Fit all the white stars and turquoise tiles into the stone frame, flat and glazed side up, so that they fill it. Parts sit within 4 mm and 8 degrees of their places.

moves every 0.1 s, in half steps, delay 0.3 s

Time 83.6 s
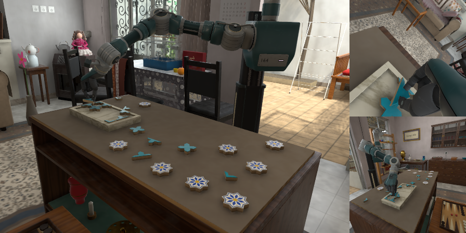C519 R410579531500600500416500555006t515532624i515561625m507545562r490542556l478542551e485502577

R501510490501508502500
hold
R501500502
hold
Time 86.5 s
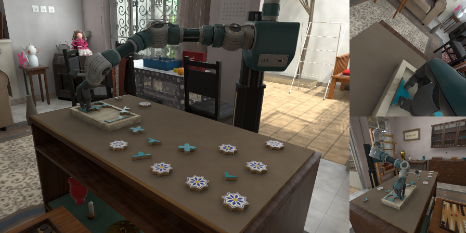C519 R409587524500600500425500567008t515531625i515562626m507545562r490542556l478542551e484511565

Rt500497500i499503500
R504494501t500499500m500499503r500499502l500499501
R505480504t500495500i500506500m500500504r500499504l500499503
R512466508500506500500t500493500i500507500m500499504l501497504
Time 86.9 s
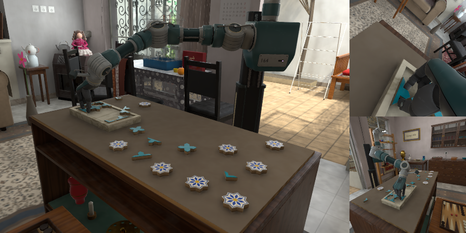C519 R409587524500600500425500567011t515529625i515564626m507545562r490542556l478542551e484511565

R541466525500526500500m499499507r500499506l501499505
R571476542500544500500m499500506
R594486557500558500500m500500506r500500504l500500503
R607496563500566500500m500499503r500500502
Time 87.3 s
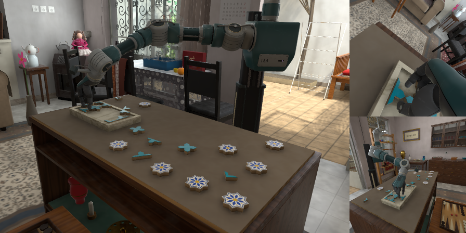C519 R412582526500600500431500572021t515522625i515571626m507544568r490541561l479539555e484508568

R610502566501570498500m500500502r500500502l500500502
R607506563501568498500m500500501e506482542
R594516555501560498500
R577528544501550496500
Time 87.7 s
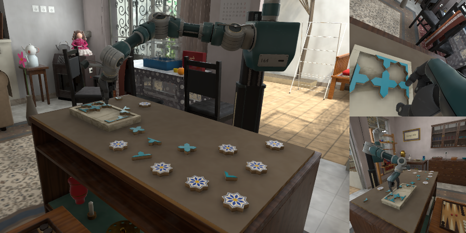C519 R430580536499600499463500593022t515521625i515573626m506543573r490540565l478539558e485502576

R548534529501532496500
R523532513501516498500
R509520505
hold
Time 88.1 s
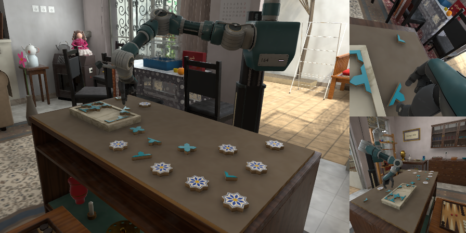C519 R449585547500600500504500600022t515521625i515573626m506544574r490540566l478539559e486499584

hold
R502502501t500502500i500497500
R498512499500498500500t500506500i500492500
R496522499500496500500t500506500
R498526499t500506500i500492500
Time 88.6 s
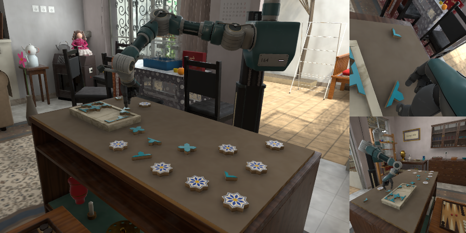C519 R450587548500600500507500600022t515521625i515573626m506544574r490540566l478539559e486499583

R502522501t500506500i501492500
R502512501t500505500i501492500
R502504501t500505499i501492499
Rt500503499i500495498
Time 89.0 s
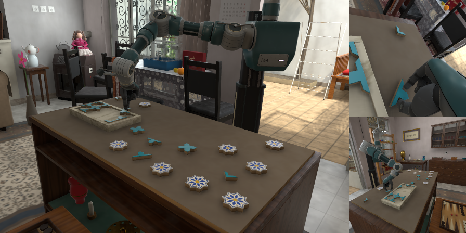C519 R449592547500600500505500600010t515528625i515562626m506544574r490540566l478539559e485500581

Rt501507498i501492497m500500499r500500499l501500499
Rt501511497i502490496m500500497r500500497l501500497
hold
Rm500500497r500500497
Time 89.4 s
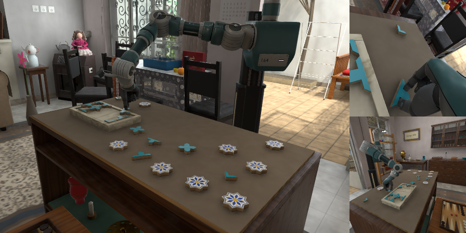C519 R449592548500600500505500600007t515530625i516559626m506544574r490540566l478539559e485501581

Rt501509497i501491497m500500497r500500497l501501498
Rm500500497l501501498
Rt501509498m500500497r500500497l500500498
R502498501m500500497r500501497l500500498
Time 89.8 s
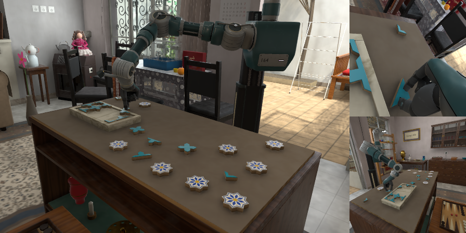C519 R449592547500600500505500600006t515530624i516559626m506544570r490540562l479539556e485501581

R502482501
R499462498500498500500m500500497r500501498l500501498
R487446481500486500500
R470442460500470500500
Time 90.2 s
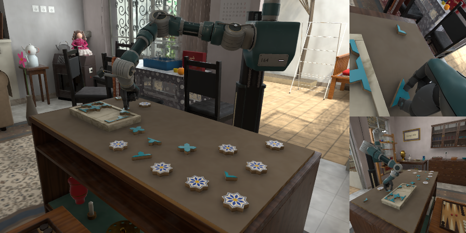C519 R449591547500600500505500600006t515530624i516558625m507544566r490541559l479540553e485500581

R448458435500452500500m500501498r500501498l500501499
R431480415499438502500
R426496405499430502500
R427502408501430502500
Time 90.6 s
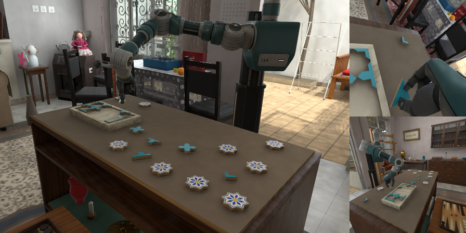C519 R444580542501600500490500599006t515530624i516558625m507544564r490541557l478541552e486499582

R435506418501438502500
R445510432499448502500
R462516453499464502500
R477518472499478502500
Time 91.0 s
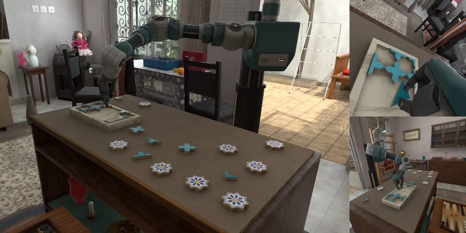C519 R427579521501600501440500580007t515530624i516558625m507545563r490542556l478542551e484507569

R491514487
R499506498498496501500
hold
R503500503499500502500
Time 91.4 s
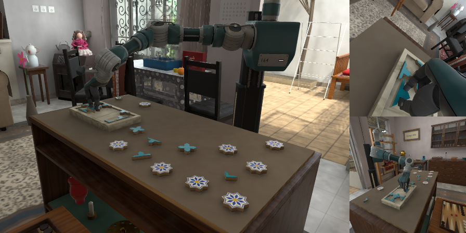C519 R420582513501600501427500568007t515530624i516558625m507545563r490542556l478542551e484511564

hold
hold
R501506502
R501510504
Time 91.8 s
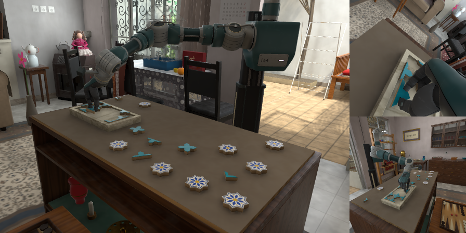C519 R420582513500600500426500568007t515530624i516558625m507545563r490542556l478542551e484511564

R501516504
R501518502
R502516501
R502510501
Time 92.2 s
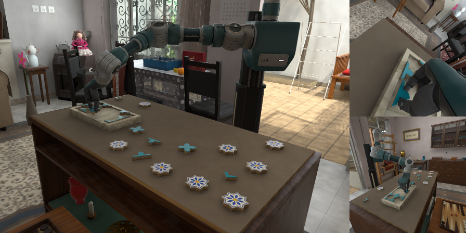C519 R420585514500600500426500568007t515530624i516558625m507545563r490542556l478542551e484511563

hold
hold
hold
R501502502500498500500t501505499i501496499r500501500
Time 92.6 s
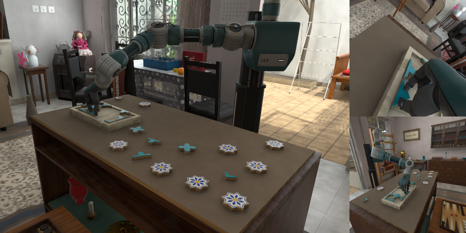C519 R420587513500600500426500568007t515530624i516558625m507545563r490542556l478542551e484512563

Rt501500500i500499500r500500499
Rt500499500i500501500r500499500
R503500503t500498500i500501500r500499500
Rt500498500i500502500
Rt500497500i500503500r500501500
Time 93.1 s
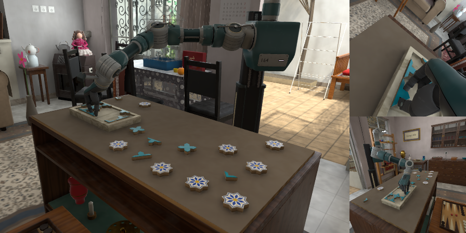C519 R420587513500600500426500567008t515529625i516559626m507545563r490542556l478542551e484512563

R501500502t500497500i499504500
R501496502t500499500i499504500m500498503r500498503l501498502
R504482501t500495500i499508500m500499504r500498506l501497503
R508468494500498500500i500508500m500499508r500499505l500498505
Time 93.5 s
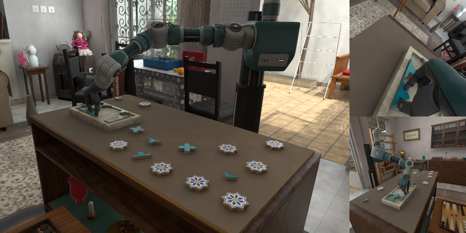C519 R420587513500600500426500567013t515526625i516563626m507545563r490542556l478542551e484512563

R526468470500488500500r500500503
R546476443500476500500m500500503r500500502l500500502
R565486421500468500500m499500502r500500502l501500502
R573494409500464500500m499500503r500500502
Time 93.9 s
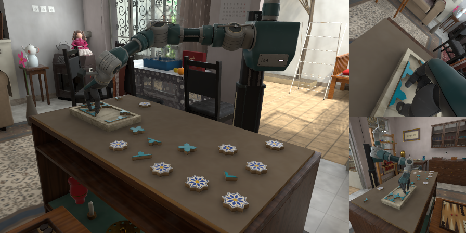C519 R421583512500600500425500566020t515522625i515571626m507544569r490540561l478539555e484511564

R575500403500462500500m500500502r500500502l500500502
R577502402498462499500m500500502r500500502l500500502
R576502404498462499500
R576500406500462500500r500500502
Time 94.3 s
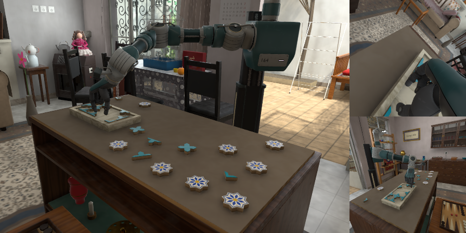C519 R434580495500600501411500546022t515521625i515572626m506543573r490540564l479539558e484512561

R576500406500462500500e511518449
R576500404498462499500e515516444
R575498401498462501500
R576504406500462500500
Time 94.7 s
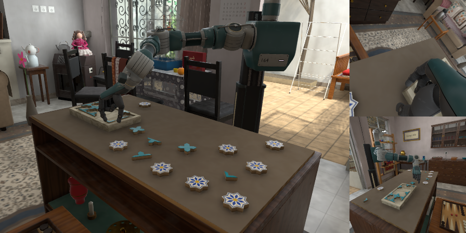C519 R450580474500600501402500520022t515521625i515572626m506543574r491540566l479539559e485518553

R576504406500462500500
R572506411498464499500
R560516424498468499500
R546526443498476501500
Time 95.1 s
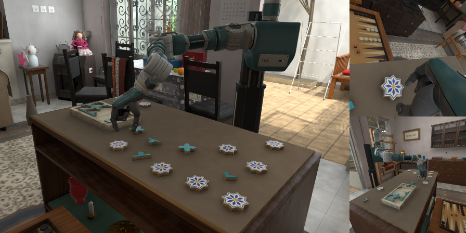C519 R467580450500600501401500488022t515521625i515572626m506543574r491540566l479539559e491524537

R529530467498486501500
R514526487500494500500
R504516499500498500500
hold
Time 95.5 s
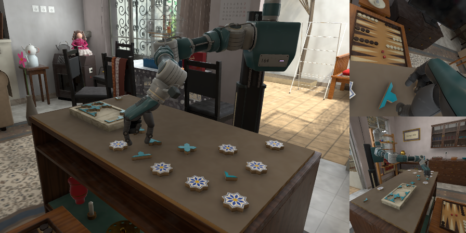C519 R477584437500600500404500471022t515521625i515572626m506543574r491540566l479539559e495527529

hold
R503502503t500502500i500498500
R506512502500498500500t500506500i500493500
R506520500500496500500
R504522499t500506500i500493500
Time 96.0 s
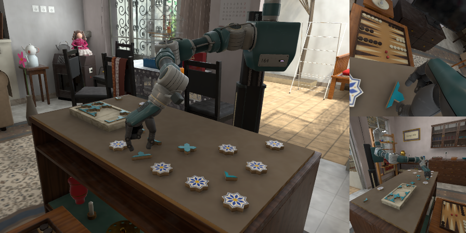C519 R478587436500600500405500470022t515521625i515572626m506543574r491540566l479539559e496529528

R504520501t500505500i500493500
R503514503t500505500i500493500
Rt500505500i501492500
Rt500505500
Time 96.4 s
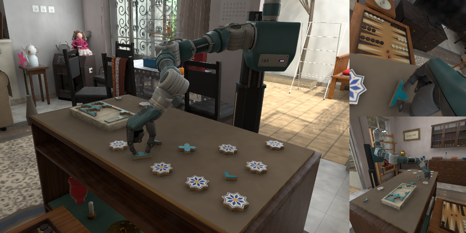C519 R478590436500600500405500468013t515527625i515566626m506543574r491540566l479539559e496530527

Rt500504499i501494498r500500499
Rt500509497i501490496m500500497r500500497l500500498
Rt501510497i502490496l501500497
Rt501512497i502489497m500500497r500500497
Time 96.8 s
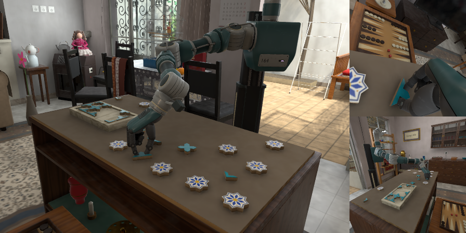C519 R478592436500600500405500468006t515530625i516560627m506543574r491540566l479539559e496530527

Rt501511497m500500497r500500497l501501497
Rm500500497
Rm500500497r500500497l500500498
R501496502m500500497r499500497l500500498
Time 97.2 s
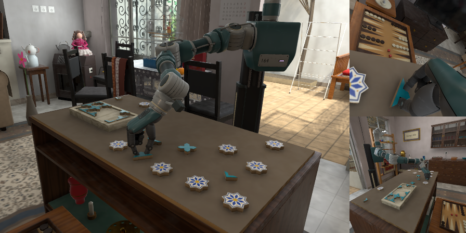C519 R478592436500600500405500468006t515531625i516559626m506544571r491540563l479539557e497530527

R501482502
R499466504t502511497m500500497r500501497l500501498
R490448518500508500500
R479442537500516500500m500500497r500501498l500501498
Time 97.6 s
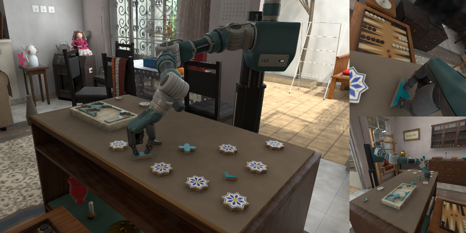C519 R478592436500600500405500468006t515531625i516559626m506544567r490540559l479540554e496530527

R457454567500530500500
R440476589500540500500
R433492601500546500500m500501499r500502499l500501500
R432498603500548500500
